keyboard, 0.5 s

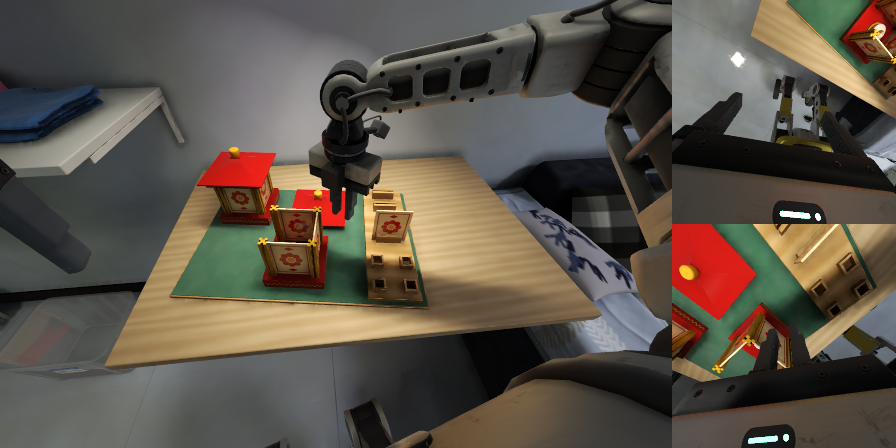R 13 314 344, 0 100 0, 84 0 -54, 17. L -257 146 91, 0 100 0, 94 0 33, 110. Base. Head -19 46. Camera 1235, 0 72 70, 100 0 0

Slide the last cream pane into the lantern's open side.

R> d40 f5 w15 e21 z3
